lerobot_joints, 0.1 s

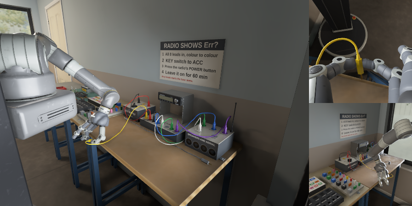R joints -48 81 -50 109 -80 -93 82, 376 86 850, -54 18 -82, 25 97 5, 8, tips 0 -19 157, 30 96 176, 0 12 160, -30 98 176. Torso joints 917. Base. Camera -263 -508 1323, 90 32 -29, 34 -94 1
{"j1.pos": -48.3, "j2.pos": 80.9, "j3.pos": -49.6, "j4.pos": 109.1, "j5.pos": -80.1, "j6.pos": -92.5, "j7.pos": 82.4, "grip.pos": 5, "thumb_x.pos": 0.0, "thumb_y.pos": -19.4, "thumb_z.pos": 156.9, "index_x.pos": 30.3, "index_y.pos": 95.8, "index_z.pos": 176.0, "middle_x.pos": 0.0, "middle_y.pos": 12.2, "middle_z.pos": 159.7, "ring_x.pos": -30.3, "ring_y.pos": 97.9, "ring_z.pos": 175.5, "t1.pos": 917.1, "forward.pos": 0.0, "left.pos": 0.0, "turn_left.pos": 0.0}

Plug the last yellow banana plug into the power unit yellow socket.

{"j1.pos": -48.5, "j2.pos": 79.2, "j3.pos": -50.6, "j4.pos": 111.3, "j5.pos": -78.9, "j6.pos": -91.2, "j7.pos": 80.2, "grip.pos": 0, "thumb_x.pos": 0.0, "thumb_y.pos": -15.1, "thumb_z.pos": 154.8, "index_x.pos": 30.3, "index_y.pos": 95.7, "index_z.pos": 176.1, "middle_x.pos": 0.0, "middle_y.pos": 2.5, "middle_z.pos": 154.7, "ring_x.pos": -30.3, "ring_y.pos": 97.9, "ring_z.pos": 175.6, "t1.pos": 917.2, "forward.pos": 0.1, "left.pos": 0.0, "turn_left.pos": 0.0}
